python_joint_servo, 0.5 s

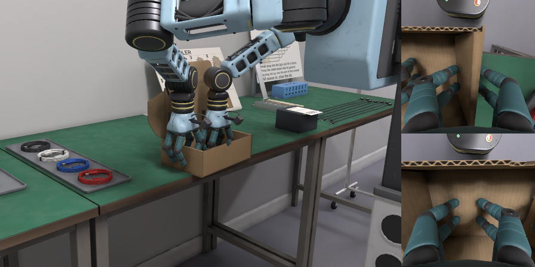R joints 84 7 -123 72 96 -57 -29, 466 -24 18, -2 0 -100, -7 100 0, 30, tips 19 -23 131, 19 23 131, -19 22 131, -19 -23 131. L joints 82 31 -114 91 83 -58 -22, 459 116 35, 1 -6 -100, -8 99 -6, 29, tips 18 21 130, 19 -24 130, -19 -22 130, -19 21 130. Torso joints 759. Base. Camera -352 907 426, 66 -70 -27, -72 -69 3
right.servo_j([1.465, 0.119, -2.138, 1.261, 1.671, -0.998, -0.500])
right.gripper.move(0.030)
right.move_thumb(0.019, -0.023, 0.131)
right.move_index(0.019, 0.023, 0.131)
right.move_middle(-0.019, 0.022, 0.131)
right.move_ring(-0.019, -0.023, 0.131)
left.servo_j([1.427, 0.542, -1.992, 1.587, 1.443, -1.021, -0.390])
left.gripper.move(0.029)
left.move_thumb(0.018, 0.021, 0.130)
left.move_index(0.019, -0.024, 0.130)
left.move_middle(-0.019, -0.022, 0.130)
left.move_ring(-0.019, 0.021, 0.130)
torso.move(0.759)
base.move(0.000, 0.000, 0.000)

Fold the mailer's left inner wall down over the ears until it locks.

right.servo_j([1.431, 0.107, -2.134, 1.209, 1.692, -1.003, -0.546])
right.move_middle(-0.019, 0.033, 0.133)
right.move_ring(-0.019, -0.024, 0.133)
left.servo_j([1.404, 0.592, -1.973, 1.595, 1.464, -0.961, -0.450])
left.gripper.move(0.002)
left.move_thumb(0.018, 0.003, 0.124)
left.move_index(0.019, -0.003, 0.123)
left.move_middle(-0.019, 0.000, 0.122)
left.move_ring(-0.019, -0.007, 0.119)
